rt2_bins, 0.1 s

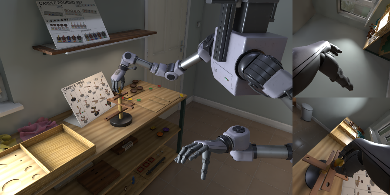R 574 -449 252, -1 0 -100, 70 72 -1, 23, tips 14 27 124, 22 66 126, 5 64 125, -11 40 62, -27 38 56. L 314 365 309, 59 53 -61, -77 13 -62, 96, tips 15 12 123, 26 -105 124, 5 -106 125, -16 -106 122, -40 -102 103. Base. Camera 533 897 851, -10 -89 -44, -99 10 1

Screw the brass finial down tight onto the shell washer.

0 128 128 128 128 128 92 234 128 128 128 128 128 128 128 128 128 128 128 127 128 128 128 128 128 128 128 128 128 0 128 128 128 128 128 128 128 128 128 128 128 128 128 128 128 128 128 128
